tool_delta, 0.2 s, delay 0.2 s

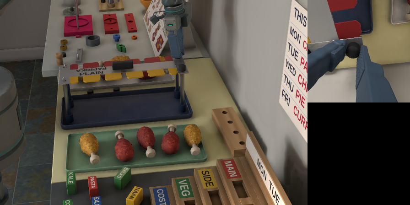R 72 732 1549, 12 99 -3, 30 0 95, 22. Camera 912, -1 52 86, 100 2 0

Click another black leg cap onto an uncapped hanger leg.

R500500495501500500478
